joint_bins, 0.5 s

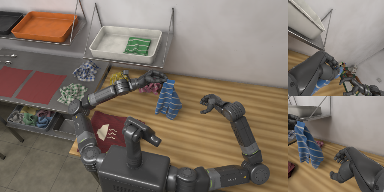R joints 76 63 -17 116 94 -86 52, 470 -240 248, 0 58 -82, 99 10 7, 40, tips 15 19 124, 21 74 125, 4 74 125, -12 74 122, -28 76 110. L joints 100 41 -59 113 70 -32 115, 517 -34 363, -10 -99 -3, -100 10 0, 0, tips 17 -44 122, 21 -57 126, 4 -55 124, -13 -51 122, -28 -53 109. Torso joints 136. Base. Camera -301 -256 1293, 58 25 -78, 27 -96 -10

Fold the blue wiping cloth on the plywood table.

128 128 128 128 128 128 128 105 128 128 128 128 128 128 128 128 128 128 128 128 128 128 128 128 128 128 128 128 128 128 0 128 128 128 128 128 128 128 128 128 128 128 128 128 128 128 128 128 128 128
